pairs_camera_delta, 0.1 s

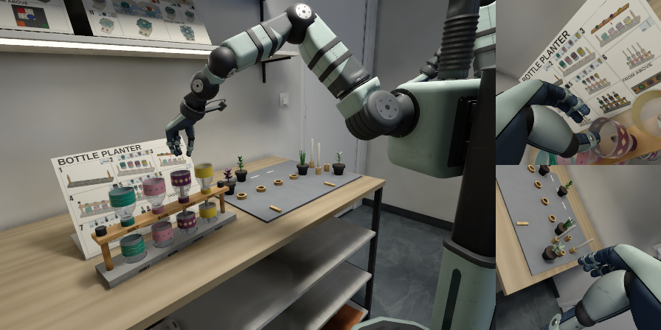R 655 -249 1035, 5 96 29, -91 -7 41, 81, tips 13 -10 103, 18 89 104, 3 90 105, -11 90 102. L -183 -37 723, 3 96 27, 91 8 -40, 21, tips 12 -22 105, 20 -56 105, 5 -56 105, -9 -34 55. Base. Camera 1218, -5 -96 -28

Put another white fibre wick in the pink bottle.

R: position x=+1 y=+0 z=+2 rotation rx=-0.1 ry=+0.0 rz=+0.1 | L: position x=+31 y=-11 z=+37 rotation rx=+0.1 ry=+3.4 rz=+0.9 grip=+13 thumb thumb_x=+0 thumb_y=+6 thumb_z=+0 index index_x=+0 index_y=-7 index_z=+0 middle middle_x=+0 middle_y=-7 middle_z=+0 ring ring_x=+0 ring_y=+0 ring_z=+0 | base forward=+0 left=+0 turn_left=+0.0
